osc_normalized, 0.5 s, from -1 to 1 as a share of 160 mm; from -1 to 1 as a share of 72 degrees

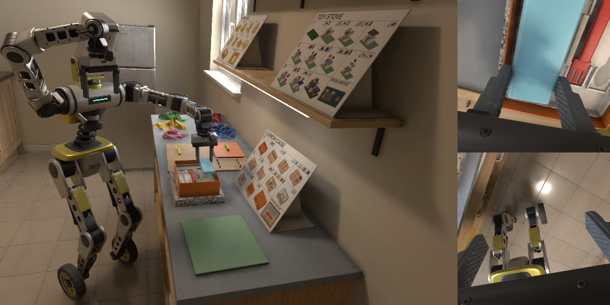R 422 -198 452, 0 0 -100, 0 -100 0, 110. L 596 182 129, 2 5 -100, -65 -76 -5, 49. Base. Camera 1403 -863 697, -51 78 -37, 82 57 7

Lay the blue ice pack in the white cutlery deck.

[0.000, 0.000, 0.000, 0.000, 0.000, 0.000, -1.00, 0.005, -0.009, -0.149, 0.050, -0.015, 0.000, 0.21, 0.000, 0.000, 0.000]
